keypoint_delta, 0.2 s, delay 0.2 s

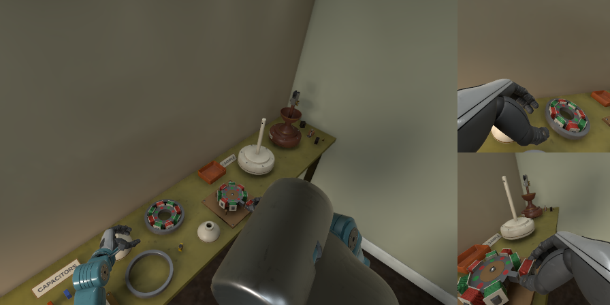R 166 886 689, -55 63 54, 70 0 71, 25, tips 17 26 124, 22 67 125, 5 67 125. L -269 828 485, 53 65 55, 74 -3 -68, 40, tips 15 -19 124, 21 -74 125, 4 -74 125. Base. Camera 1733, 5 65 75, 100 -8 0

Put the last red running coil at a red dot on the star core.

R500504502509500508489499488t501522493i499484495m499493497 L500500500496499503503499497t500500500i500500500m500500500 B500500500
